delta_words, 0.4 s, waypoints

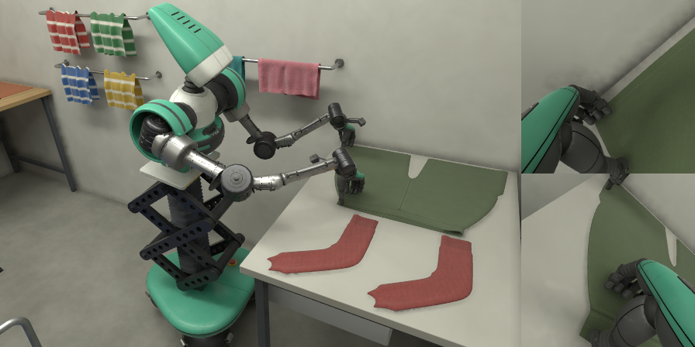R 268 763 1151, 0 100 0, 47 -1 88, 61, tips 15 10 124, 21 84 125, 4 88 125, -12 84 121, -28 86 109. L 345 764 1526, 1 100 1, -55 2 -83, 63, tips 15 -9 125, 21 -86 126, 4 -87 125, -13 -86 122, -27 -87 110. Base. Camera 976, -2 50 87, 100 4 0

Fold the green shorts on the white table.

R right 1 down 3 tipaway 0 close 25t501514499i500489500m500490500r500490500l500491500 L right 1 down 5 tipaway 0 close 59t502463493i500524497m500517498r500512500l500512500 B500500500
